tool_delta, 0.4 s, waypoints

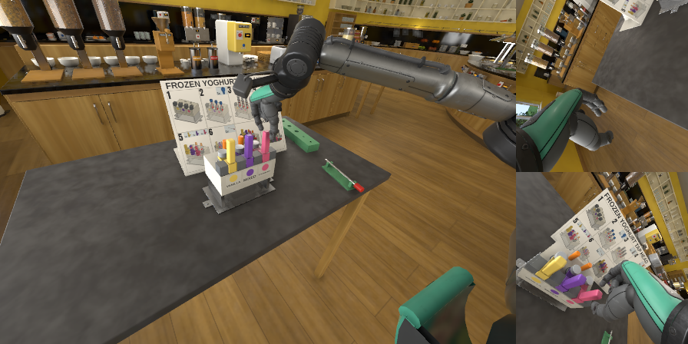R 36 218 456, 18 97 18, -55 -5 84, 20, tips 15 22 124, 15 72 126, 6 43 74, -10 40 66, -22 39 60. L -471 216 48, -26 96 -1, 11 2 -99, 38, tips 15 -20 124, 24 -73 125, 6 -73 126, -10 -40 66, -21 -39 59. Base. Head -26 30. Camera 433, 4 61 79, 100 -7 0

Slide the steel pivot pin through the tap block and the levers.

R491502464500500500499t500500500i500499500m500500499r500500500l500500500 L500500500t500501500i500500500m500500500r500500500l500500499 B500500500
